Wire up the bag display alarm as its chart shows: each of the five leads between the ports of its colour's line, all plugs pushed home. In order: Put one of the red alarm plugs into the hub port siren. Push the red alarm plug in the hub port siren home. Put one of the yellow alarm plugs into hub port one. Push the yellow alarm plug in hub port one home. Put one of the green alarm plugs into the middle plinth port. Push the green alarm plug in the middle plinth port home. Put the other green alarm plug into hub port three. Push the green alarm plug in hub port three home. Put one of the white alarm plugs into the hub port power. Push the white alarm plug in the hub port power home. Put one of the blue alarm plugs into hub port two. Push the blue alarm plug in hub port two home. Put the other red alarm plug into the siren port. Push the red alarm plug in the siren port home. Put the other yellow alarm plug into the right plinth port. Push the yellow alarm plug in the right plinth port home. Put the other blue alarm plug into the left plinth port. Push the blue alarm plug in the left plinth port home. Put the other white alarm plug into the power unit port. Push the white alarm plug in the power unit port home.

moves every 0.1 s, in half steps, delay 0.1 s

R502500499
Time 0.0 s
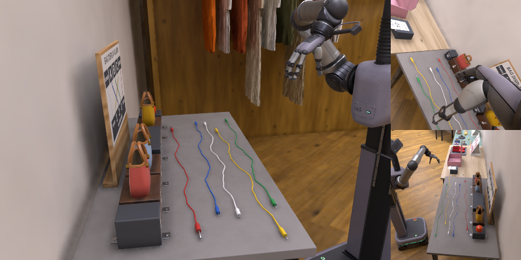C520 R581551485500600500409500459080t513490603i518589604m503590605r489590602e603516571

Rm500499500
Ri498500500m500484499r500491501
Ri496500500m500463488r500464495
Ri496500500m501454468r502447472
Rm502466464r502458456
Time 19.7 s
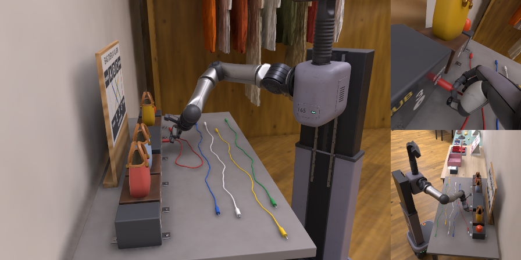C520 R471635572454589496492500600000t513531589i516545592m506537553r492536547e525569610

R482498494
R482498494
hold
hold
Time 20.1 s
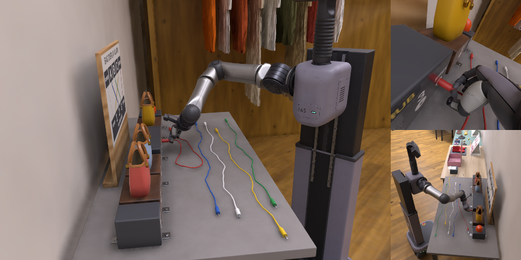C520 R470635572454589496492500600000t513531589i516545592m506537553r492536547e524568609

R493500498
R502500499
R503500500
hold
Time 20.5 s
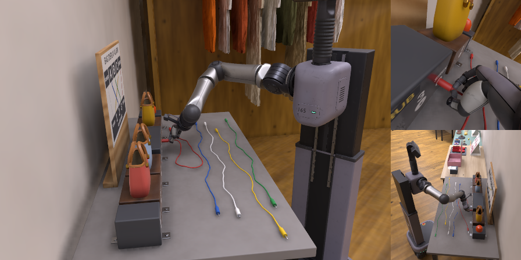C520 R470635572454589496492500600000t514531589i516545592m506537553r492536547e525570610

hold
R502498499
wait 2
Rt502507497i502491495m500501500r500501500
Rt501503498i501496496m500500502r500500502
Rt501496500i500505499m500499506r500498505
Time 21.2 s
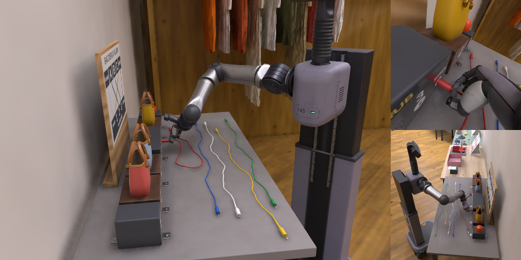C520 R470635572454589496492500600000t514531590i516545592m506537553r492536547e525571611

Rt500491502i499512500m500499505r500499506
R502498499t500491501i498513500m500499506r500499505
Ri499508500m500500505r500499504
hold
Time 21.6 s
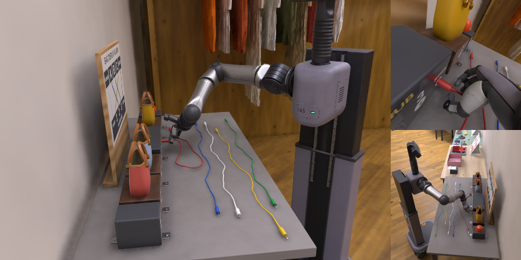C520 R470635572454589496492500600012t514522591i514557591m506536561r492534554e526571611

R502498499
R503494497
R510476496
R522456489500494500500
R544444459500482500500
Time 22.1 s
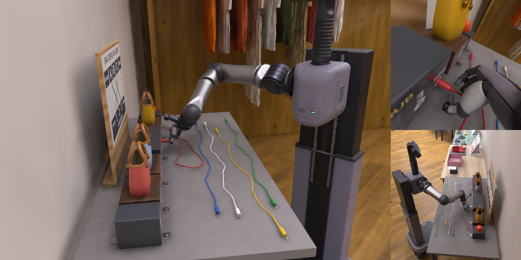C520 R471634572454589496492500600013t514521590i514558591m506536563r492533555e527573613

R564442421500468500500
R581452385501456502500
R588466360501448502500
R592484349501444502500e448382394
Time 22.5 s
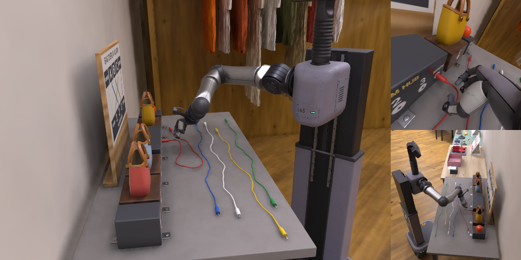C520 R480625560454588488476500597013t514521590i515558591m506536563r492533555e524567609

R594494342500444500500e450394369
R595502338499442498500e458416354
R596504335499442498500e467434346
R596504335500442497500e479450344
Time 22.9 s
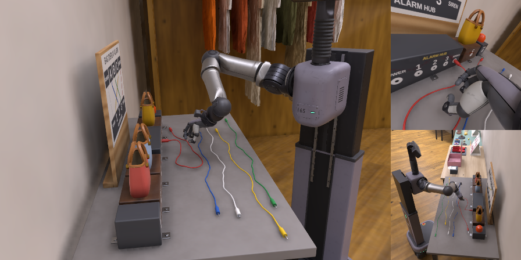C520 R494624535458588476448499585013t514521590i515558591m506536563r492533555e517551588

R596504335500442497500
R594502337500442497500
R596502335497442497500
R594502337497442497500
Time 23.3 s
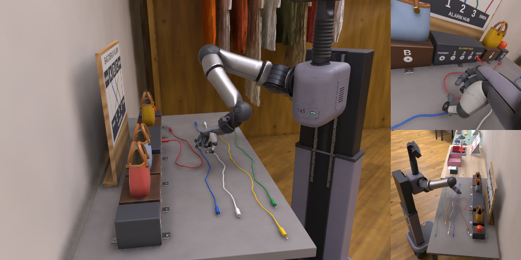C520 R508624510468588465425499566013t514521590i515558591m506536563r492533555e516546564

R593502335499442498500
R593500335499442498500e533504379
R594500334497442500500e537510386
R594500334497442500500
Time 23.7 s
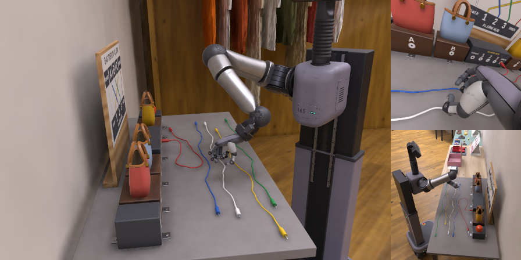C520 R520624488479588458410499544013t514521590i515558591m506536563r492533555e520545548

R593500335497440500500
R593502335499440498500
R593504335499442498500
R591510339497442500500
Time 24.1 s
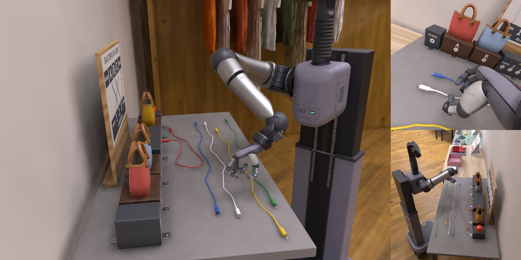C520 R534625462493588453401499514013t514521590i515558591m506536563r492533555e526547532

R586520349497446500500
R568538380497452500500
R549550416497462500500
R528544452497476500500
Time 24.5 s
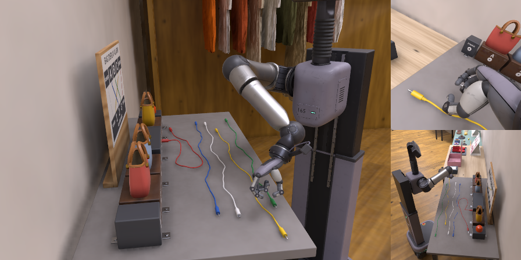C520 R549629437508588453401500483013t514521590i515558591m506536563r492533555e536554517

hold
hold
hold
R502500499
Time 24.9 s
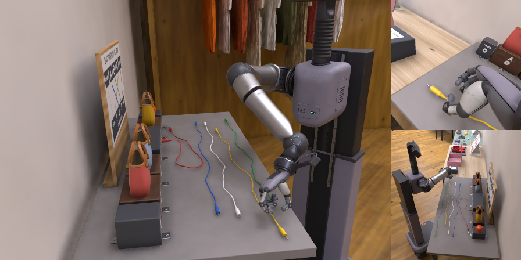C520 R551633433512588453403500475013t514521590i515558591m506536563r492533555e537557516

hold
R502502496
R505512485
R508524472
R510540462
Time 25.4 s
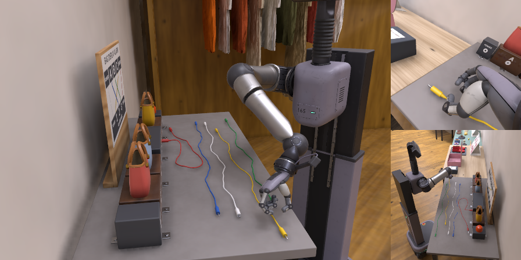C520 R551634432512588453403500475013t514521590i515558591m506536563r492533555e538558515

R508550461
R508550472
R505542485
R503528495
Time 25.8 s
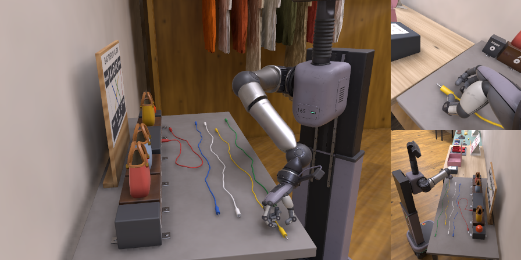C520 R552641427512588453403500475013t514521590i515558591m506536563r492533555e542564511

hold
hold
Rt500504500i500496500
Rt500505500i500495500
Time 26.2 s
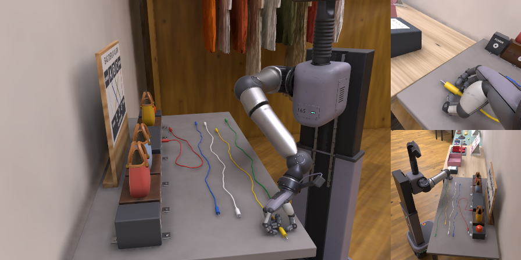C520 R553644426512587453403500475013t515521590i515557591m506536563r492533555e543567510

hold
Ri501495500
Ri501495500
Rt500502500i501495500
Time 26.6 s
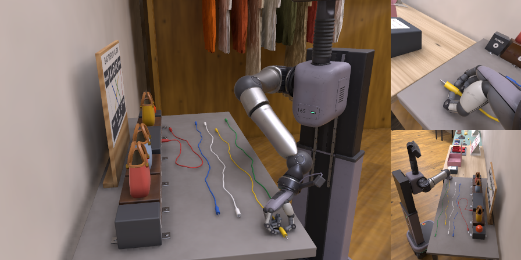C520 R553644426512588453403500475005t515526590i515551591m506536563r492533555e543567510

Rt499502500i500495500
Rt500499500i499500500
Rt500502499i501497499m500500499
Rt500505498i501494497m500500497r500500498
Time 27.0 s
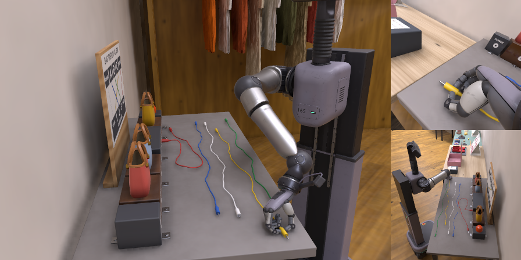C520 R553644426512588453403500475004t515526590i515548592m506536563r492533555e543567510

Rt500506498
Rm500500497r500500497
Rt500503499i501497499m500500497
Rr500500498
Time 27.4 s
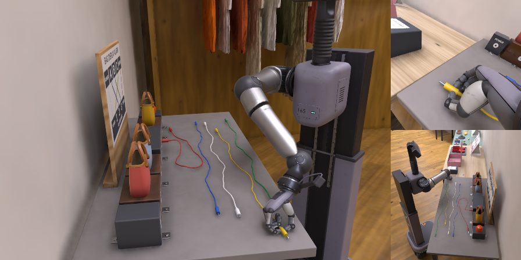C520 R553644426512588453403500475002t515527590i516547591m506536559r492533553e543567510

Rm500500498r500501498
hold
R502496499r500501499
R503484500e492496507
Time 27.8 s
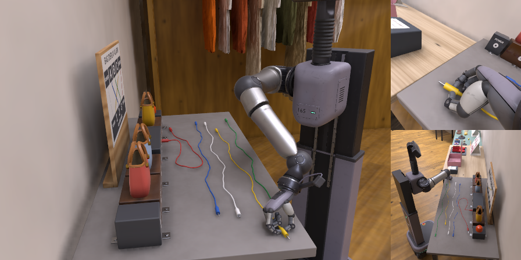C520 R553644426512588453403500475002t515527590i516547592m506536557r492534551e543567510

R504466499
R506448500
R507438502
R507450502
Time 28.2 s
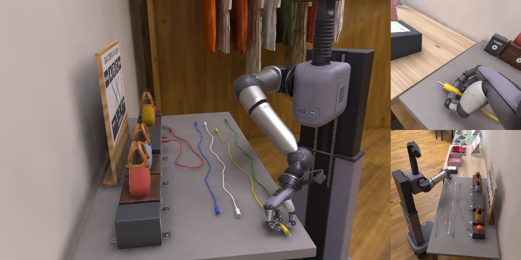C520 R553641426512588453403500475002t515527590i516547592m506536557r492535550e542565511

hold
R503486500502498499500
hold
hold
